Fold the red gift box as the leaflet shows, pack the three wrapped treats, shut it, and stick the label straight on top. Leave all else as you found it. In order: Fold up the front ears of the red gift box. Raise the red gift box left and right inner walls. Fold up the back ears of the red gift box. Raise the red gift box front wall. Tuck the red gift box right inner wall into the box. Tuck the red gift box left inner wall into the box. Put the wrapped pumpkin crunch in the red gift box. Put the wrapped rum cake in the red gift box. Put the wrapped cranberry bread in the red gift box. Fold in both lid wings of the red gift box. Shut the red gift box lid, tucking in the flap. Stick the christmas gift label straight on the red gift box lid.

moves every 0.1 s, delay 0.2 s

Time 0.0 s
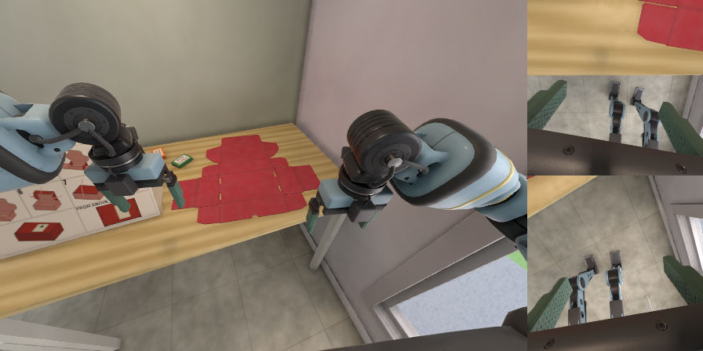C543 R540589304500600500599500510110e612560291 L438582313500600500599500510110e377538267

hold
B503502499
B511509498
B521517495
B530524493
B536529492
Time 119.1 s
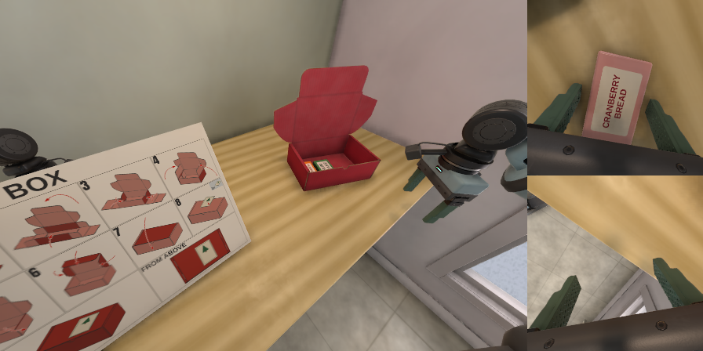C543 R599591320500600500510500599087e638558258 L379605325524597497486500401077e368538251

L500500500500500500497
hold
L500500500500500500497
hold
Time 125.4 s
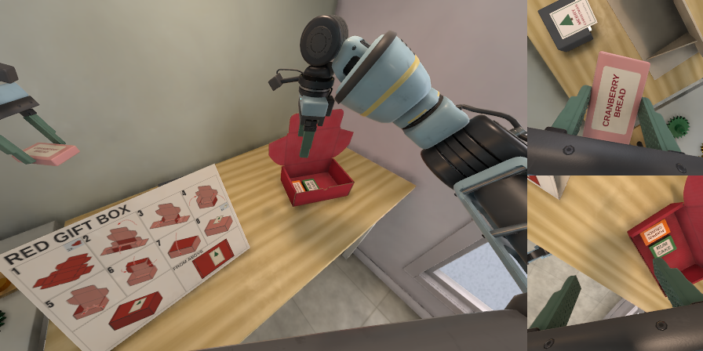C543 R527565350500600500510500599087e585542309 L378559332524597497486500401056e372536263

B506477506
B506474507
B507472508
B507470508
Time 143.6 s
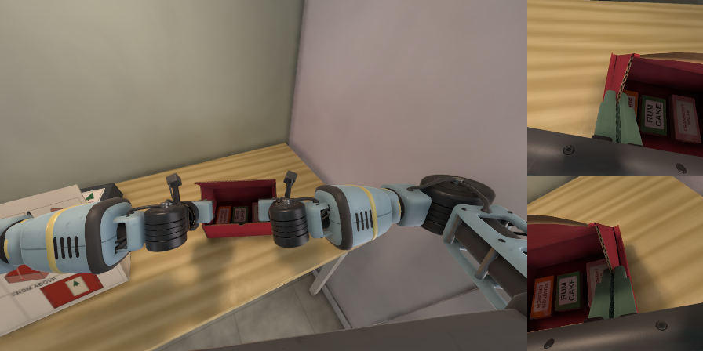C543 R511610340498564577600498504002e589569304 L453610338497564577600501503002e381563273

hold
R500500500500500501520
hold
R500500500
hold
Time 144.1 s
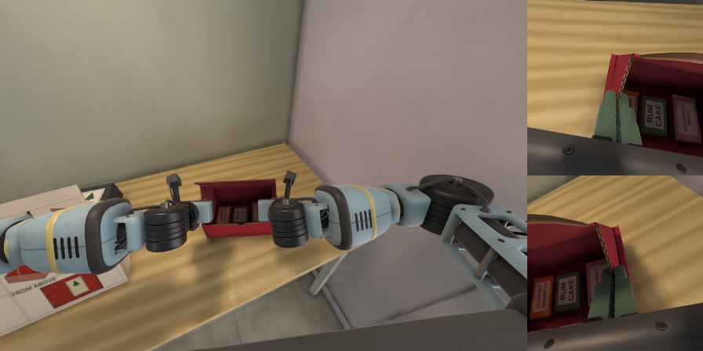C543 R511610340498564577600498504017e589569304 L453610338497564577600500504002e381563273

hold
R501497496
R503492490499500501500
R503487485
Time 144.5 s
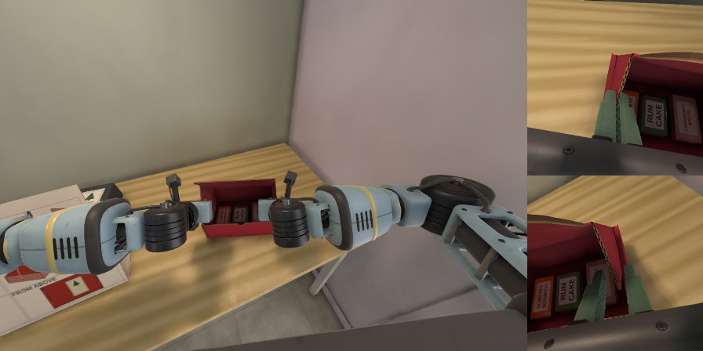C543 R511610339498564577600499504022e589569304 L452610338497564577600500504002e381563273

R502484483
R496482482498493497500
R490481482494481493500e507478503
R485482483491473490500e508471503
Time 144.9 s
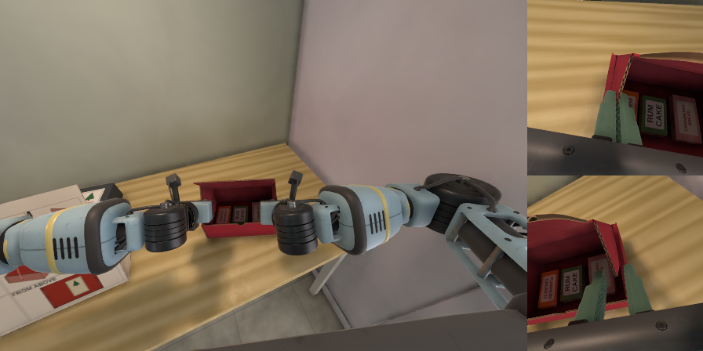C543 R511603332495565575600498508022e590566304 L452610338497564577600500504002e381563273

R483485483489471488500
R481489483488471486500
R479492484487472485500
R478495485486473485500
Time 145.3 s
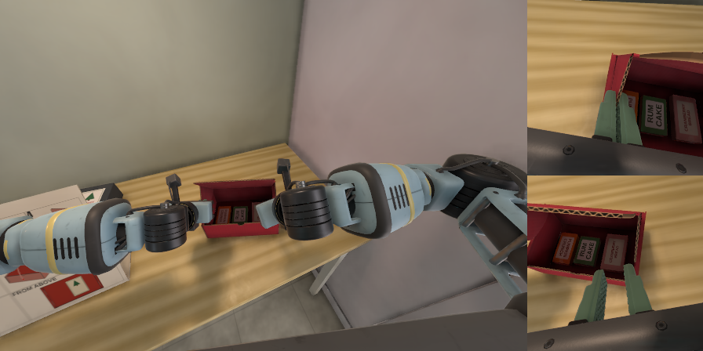C543 R504597325480579558587487548022e592555306 L452610338497564577600500504002e381563273

R479497486486473485500
R480499488486473486500
R479500490486473486500
R480500492486472486500
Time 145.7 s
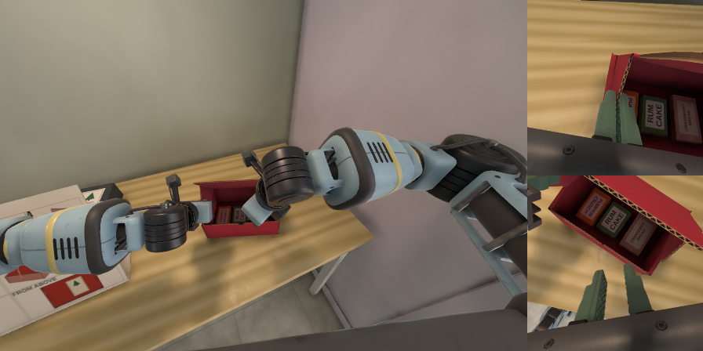C543 R496595319481593532558484580022e583549309 L452610338497564577600500503002e381563273

R481500495488471486500
R483500499489471487500
R484499503491470488500
R489504507494477492500
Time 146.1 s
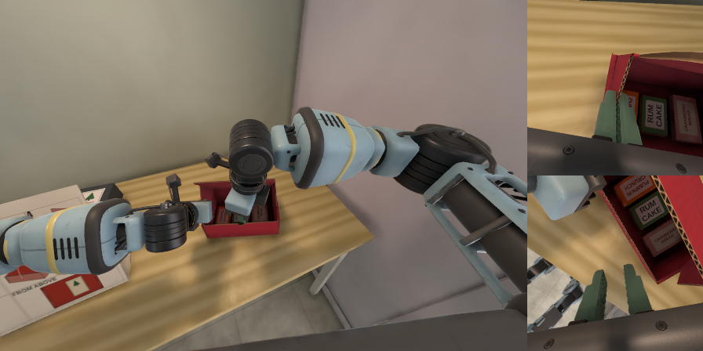C543 R487595317493600507517495598022e568546311 L452610338497564577600500504002e381563273

R495513508498489496500
R500519504
R500519497e502507500
R500514495
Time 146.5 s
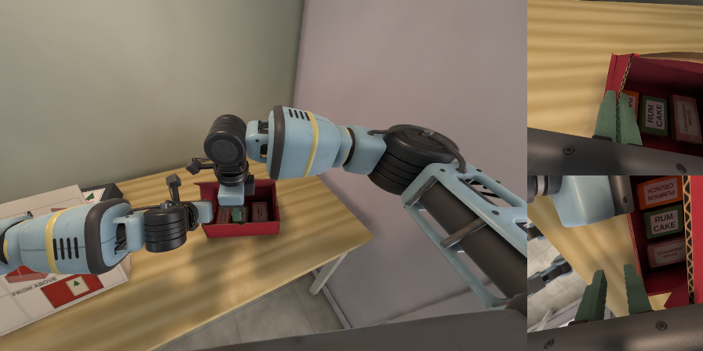C543 R485599319501600500496500600022e561548311 L452610338497564577600500504002e381563273

hold
hold
L500501500499500499518
hold
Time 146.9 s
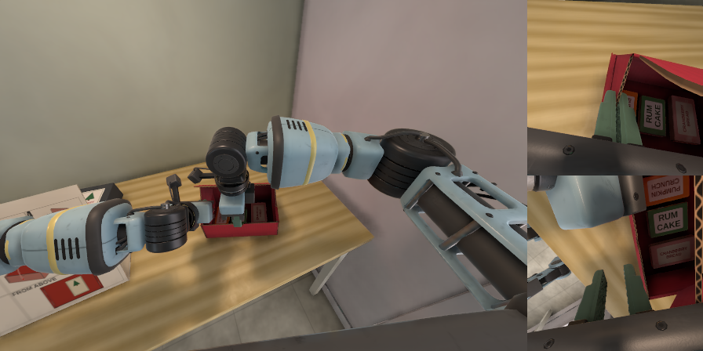C543 R485602318501600501497499600022e561549311 L452610338496563577600501504002e381563273

hold
hold
hold
L500496497
L500491490
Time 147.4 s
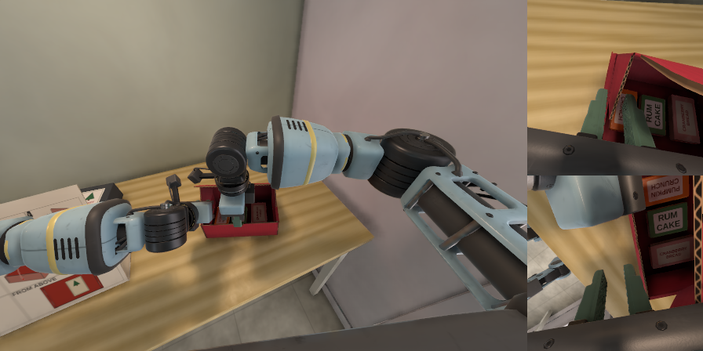C543 R485602318500600501497499600022e561549311 L452610338497564577600500504020e381563273

L500487484
L501485482
L496482487499509500500
L488479496498522501500e468474467
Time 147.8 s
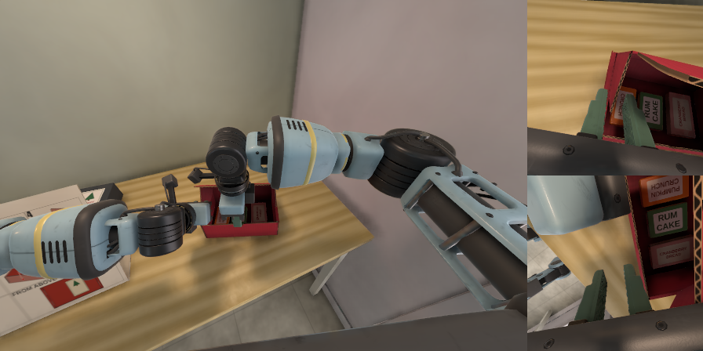C543 R485602318500600501497499600022e561549311 L452606333497564577600500504020e380562272

L483478503497530502500e464468458
L485480506497532503500e472472462
L489484507498531505500e482474473
L492487509499529506500e491476485
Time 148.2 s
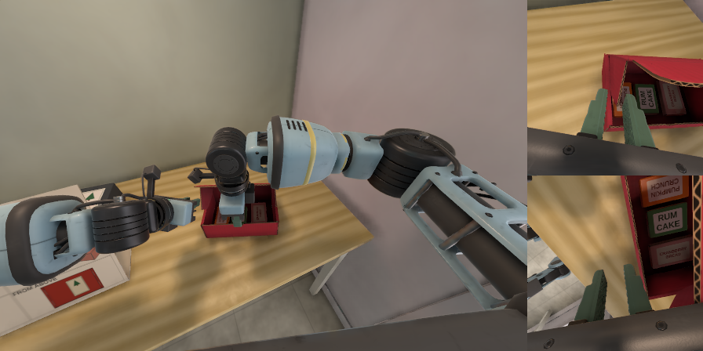C543 R485603318501600501497499600022e562549311 L448598332520567572596502472020e367551257

R500501500 L493489510499527507500
L495493511499526509500
L497496511500526510500
L499498512500528512500
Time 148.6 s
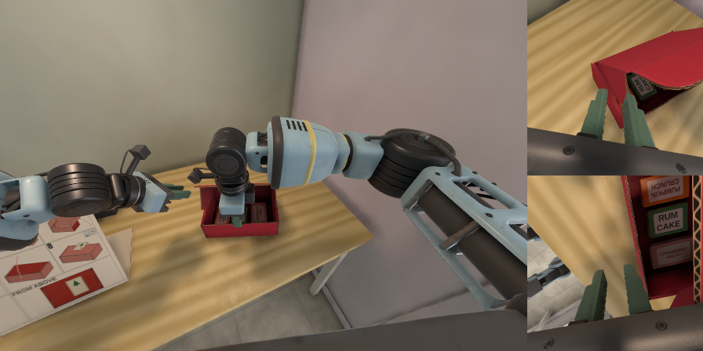C543 R485603318501600501496499600022e561549311 L444592335540572557576509435020e365542254

L500500515500529514500
L502502517500530516500
L504506518501530517500
L506508519502530518500e527494533
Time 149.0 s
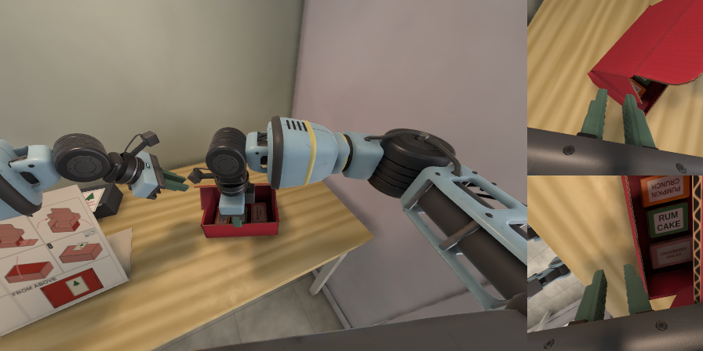C543 R485603318501600501496499600022e561549311 L443592341546580539541519411020e370540262

L507510520502529519500e531494534
L509510522503528519500e535495534
L511513522503528519500e538498533
L512514523504528519500e540498530
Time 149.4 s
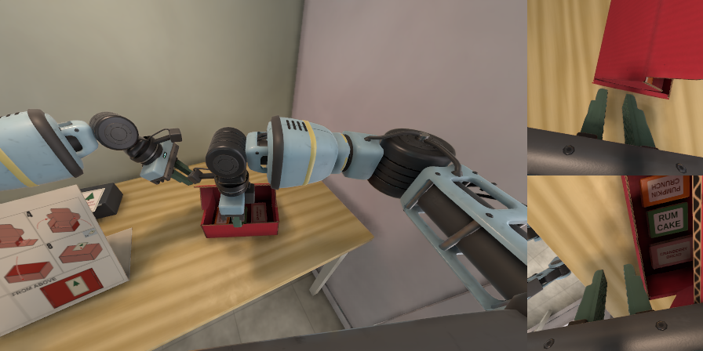C543 R485602318501600501496499600022e561548311 L446595349536591522493526404020e383538277

L514516523504527519500e542500528
L516516523504527518500e544502525
L517518522503528517500e545506523
L519516523504529515500e545507519
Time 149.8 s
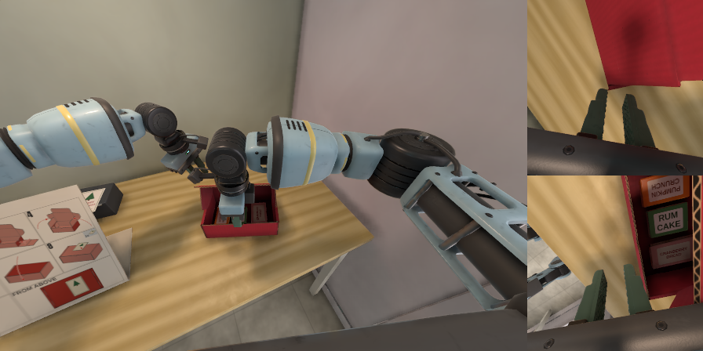C543 R485602318501600501496499600022e561549311 L452601359517597515449522417020e401538289

L521520521504530514500e544511516
R500501501499500501500 L523517520505530513500e543510513
L525519518504530511500
L527517516504532508500
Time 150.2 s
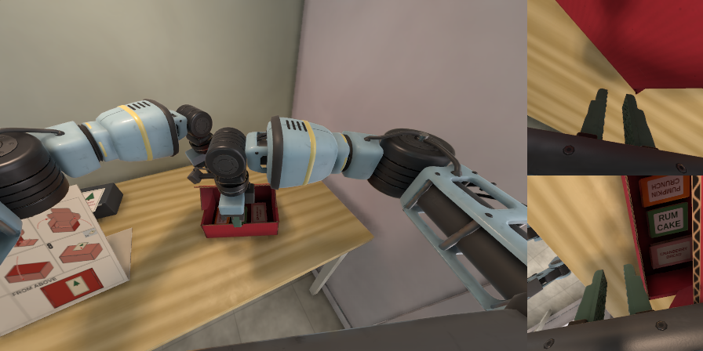C543 R485603318501600501496499600022e561549311 L460608368502599515415510448020e421542296

L528518513504532506500
L521513509503524504500
L510506504501511501500
L501500502501503500500
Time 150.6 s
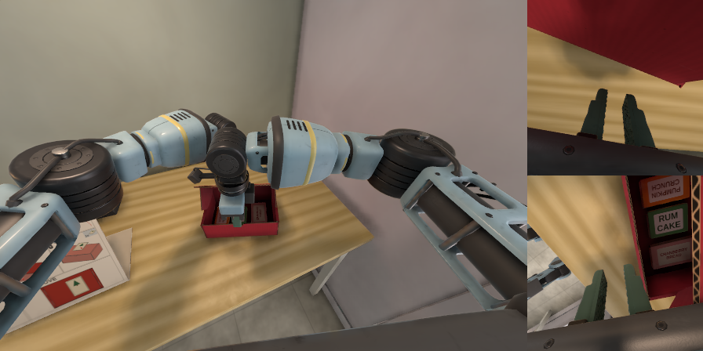C543 R485603318500600501496499600022e561549311 L472616374499598520400500491020e434549298

hold
L500500500500500500540
L500508498500499500540
L499520496500498500540
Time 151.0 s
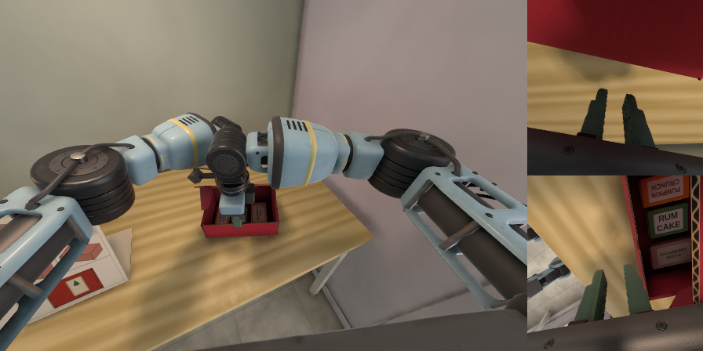C543 R485603318500600501496499600022e562549311 L473616375499598521400500497020e435549298

L498527494500498500540
L500526494500499500529e497509499
R501509495499499500500 L500520493e496505499
R502521488 L501511492e493501499
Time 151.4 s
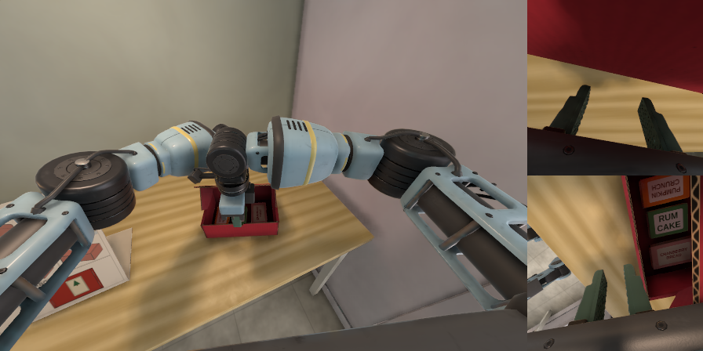C543 R485603318500600501496499600022e562549311 L472624373499598521400500495073e433553298

R503528487499499500500 L500504494
R502527490
R501519495 L500501499
R500511498
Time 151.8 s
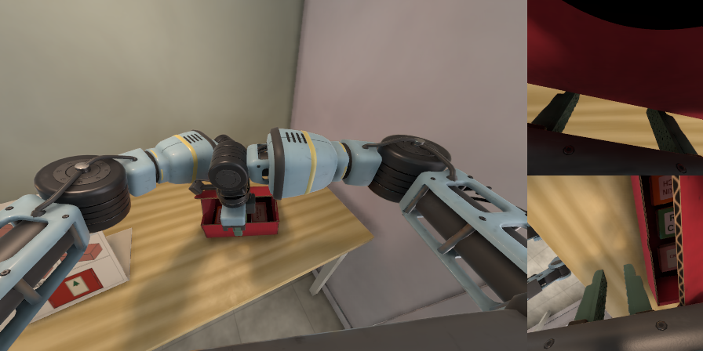C543 R485610314501600501495499600022e562554310 L473628370499598521400500495080e431553298

R500505500
hold
R500502502
R500502503
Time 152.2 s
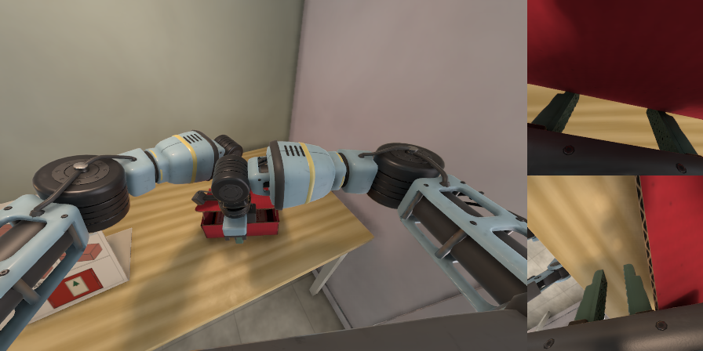C543 R485614313500600501495499600022e562555310 L472628370499598521400500495080e431553298

R500503505
R500504506
R500505506
R500506506
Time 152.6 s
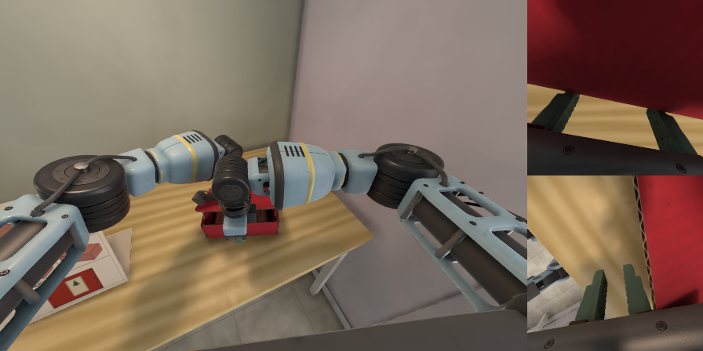C543 R485615313500600501495499600021e562555310 L472628371499598521400500494080e431553298

R500507507
R500509507
R500508507
hold
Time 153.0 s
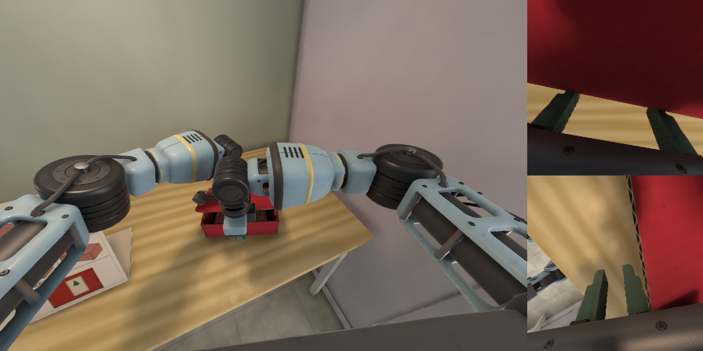C543 R485616314500600503494497600020e562556310 L472628371498598522400500494080e431553298

hold
R501504505
hold
hold
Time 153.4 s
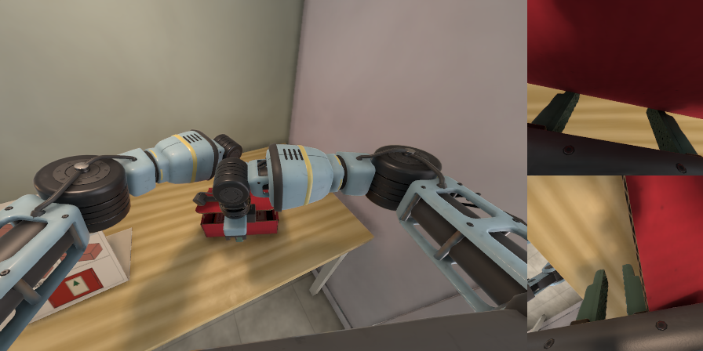C543 R485617315500600503494497600019e562556310 L472628371498598522400500494080e431553298

hold
hold
R501508500497501500500
R501513498
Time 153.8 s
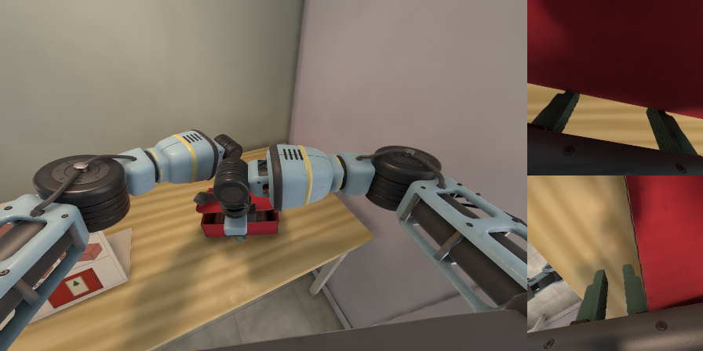C543 R485617315500600502494498600020e562557310 L472628371498598522400500494080e431553298

R501512500
R501508502
R500510504
R500515505
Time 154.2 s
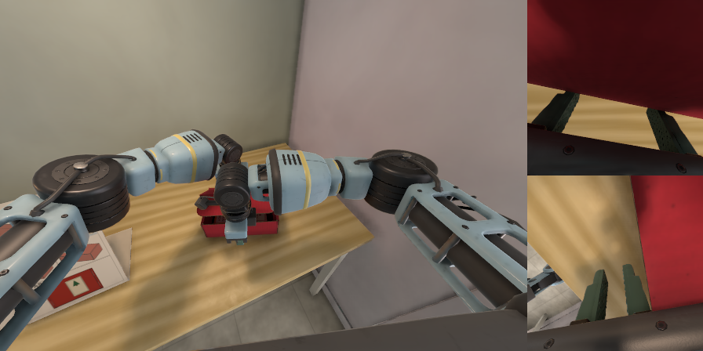C543 R485621314500600502494498600020e562559310 L472628371498598522400500494080e431553298

R500518508e499507498
R500518510 L502501497
R500514510 L502494495
R500509507 L502486494
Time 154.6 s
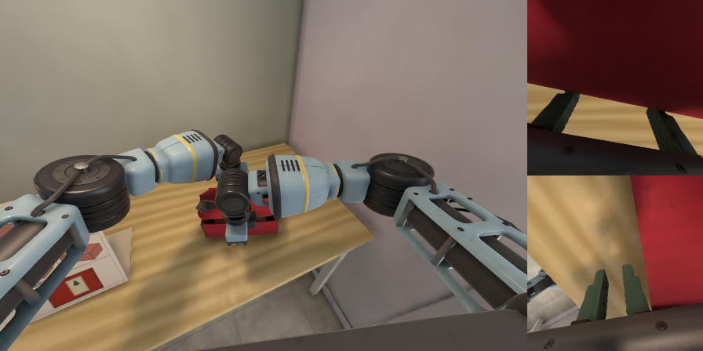C543 R485626316500600504494496600021e561561310 L472628371498598522400500494080e431553298

R500506505 L502481493
R500505504 L501480491499501499500
R500505505 L501482484496501499500
R500505505 L501483477494500500500
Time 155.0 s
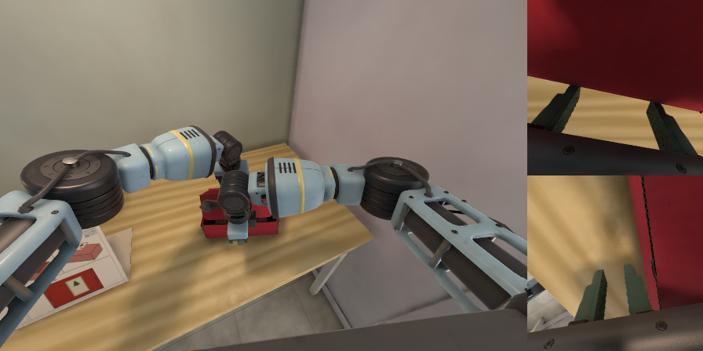C543 R485629319500600501495499600022e561563309 L472623369498598521400500494080e428549298

R500507505 L502485473492500500500
R500510504 L502488472490500499500e490489498
R500514502 L501497477490501500500
R500516499 L501504484492501500500
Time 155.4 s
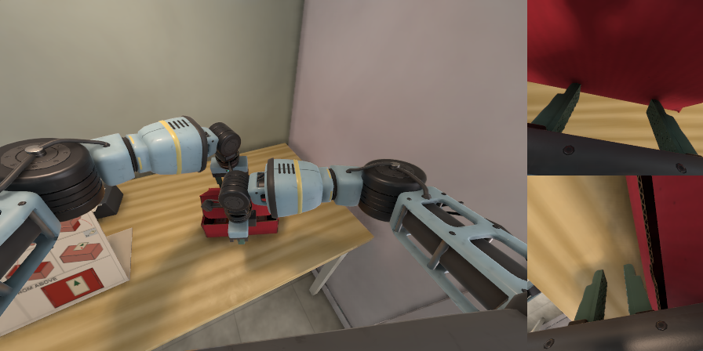C543 R485631320500600501494499600022e560564309 L473615360500599513400500494080e422544297

R501516497 L501509489493501500500
R501515495 L501511492494500500500
R501512494 L501513494496500500500
R500507493 L501514495
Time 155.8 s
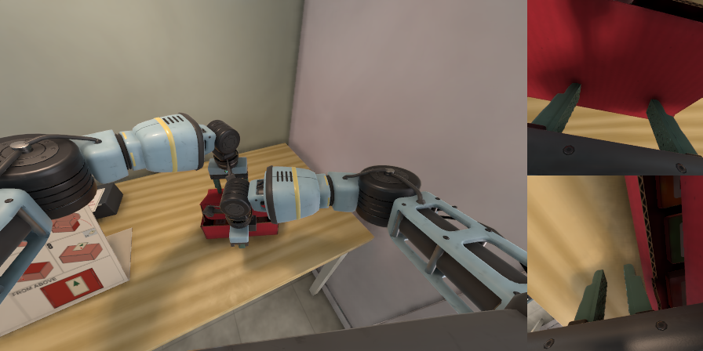C543 R485638319500600500494500600022e560568308 L473615354500600503400500495080e423544297

R500501490 L500516495
R502495488 L500517496
R509486486e511490503 L500516498
R517478483 L500513500
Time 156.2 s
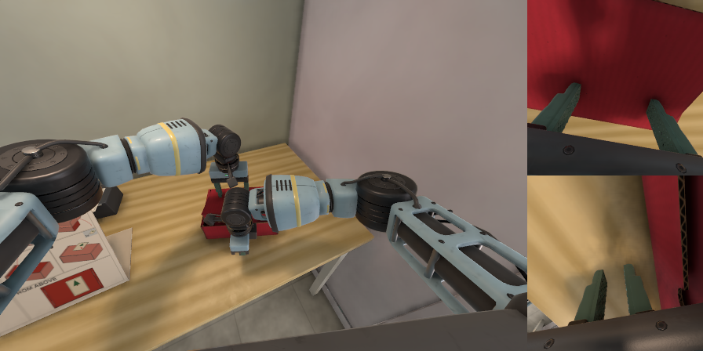C543 R485641315500600500494500600022e561569308 L473619352500600501400500495080e423547297

R528471485 L500511501
R537468489 L500510501
R544466496 L500508501
R543468501
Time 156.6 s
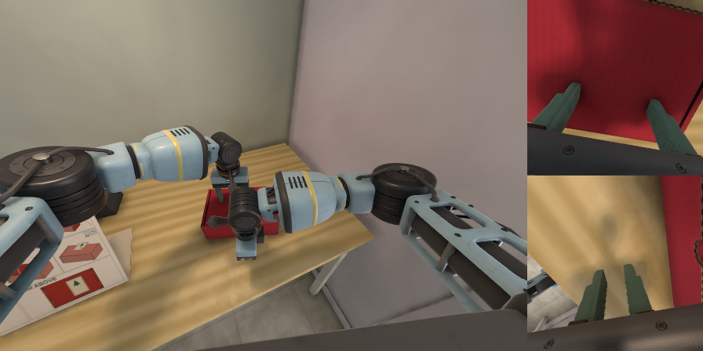C543 R494630308500600500495500600022e573563309 L474623352499600500400499495080e423549297

R527480503 L500507501499500499500
R510493502
hold
hold
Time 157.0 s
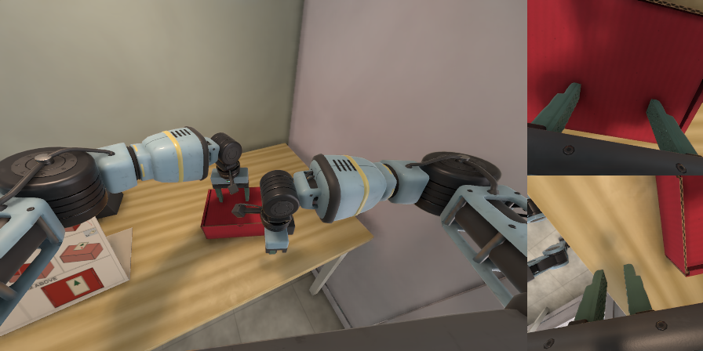C543 R508620308500600500495500600022e585558308 L473623352499600500400499495080e423549297

hold
hold
hold
R499501502
hold
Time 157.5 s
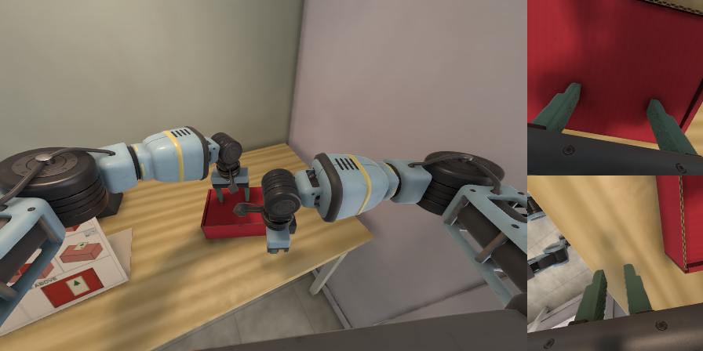C543 R508620308500600500495500600022e585558308 L473623352499600500400499495080e423549297

hold
hold
R490494512495510502500 L500501501
R480488523489520505500e490499503 L500494501
R475486528486524508500e489500503 L500482501e497487500
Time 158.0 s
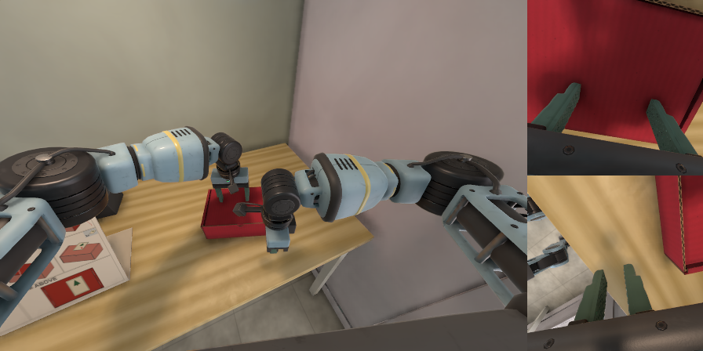C543 R508620309500600499496501600022e584558308 L473623352499600500400499495080e423549297

R475486528487524509500 L498470501500499500500e495481498
R475485527488524510500 L490459502500493500500e491476497
R475485528489524510500 L480452504500487500500e484473494
R474486529490524511500 L475449505500484500500e483473493
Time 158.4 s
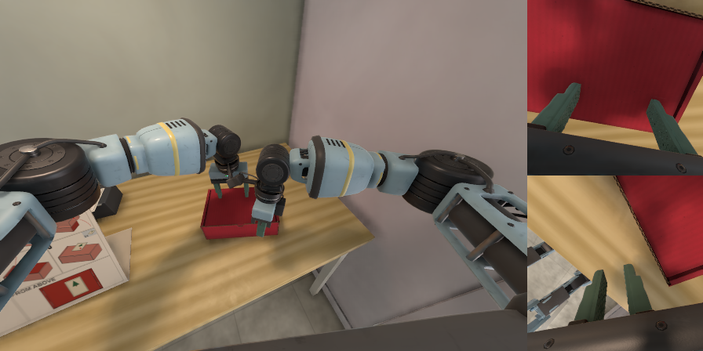C543 R497613320485597483530521593022e579558308 L473614352500600500400500493080e421542296

R475487528492523511500 L475448505500484500500e485474492
R485491518495515508500 L476447505500484500500e488474492
R495497506 L476448505499484500500e491475491
L476448505499483500500e494476491
